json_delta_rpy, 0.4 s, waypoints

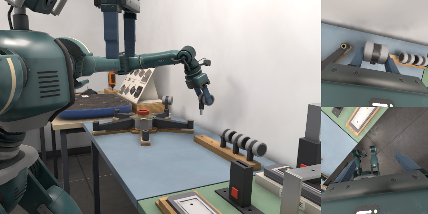R 359 -213 384, 0 0 -100, 0 -100 0, 110. L 529 479 177, 39 22 -90, 50 -87 1, 51. Base. Camera 500 -742 391, -13 97 -20, 99 13 1

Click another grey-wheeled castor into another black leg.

{"right": {"position": {"x": -0.3, "y": 0.3, "z": 0.2}}, "left": {"position": {"x": -34.3, "y": 82.7, "z": 10.3}, "rotation": {"roll": 0.8, "pitch": -1.3, "yaw": -4.3}, "grip": 0.38}, "base": {"forward": -0.1, "left": -0.1, "turn_left": 0.0}}
